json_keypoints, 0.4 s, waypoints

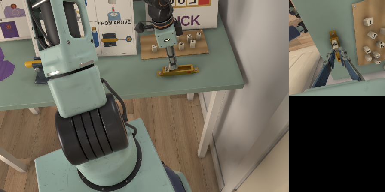R 343 -313 882, -6 -16 -98, 95 -32 -1, 17. Base. Camera -209 -38 1560, 55 -15 -82, -37 -92 -8
{"arm": {"points": [350.4, -293.1, 999.8, 325.5, -306.8, 881.8, 360.5, -318.7, 881.5]}, "base": [0.0, 0.0, 0.000]}

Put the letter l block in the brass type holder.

{"arm": {"points": [350.8, -292.9, 984.4, 329.4, -307.5, 866.3, 357.2, -316.9, 866.1]}, "base": [0.0, -0.3, 0.000]}
